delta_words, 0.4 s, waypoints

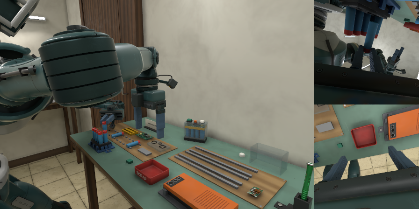R -31 189 536, 0 100 0, 62 0 -78, 99. L -244 244 814, -10 8 -99, 99 1 -10, 16. Base. Camera 347, -1 21 98, 100 3 0

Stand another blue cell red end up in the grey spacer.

R right 0 L left 3 down 6 near 21 tipaway 0 close 8 B500500500
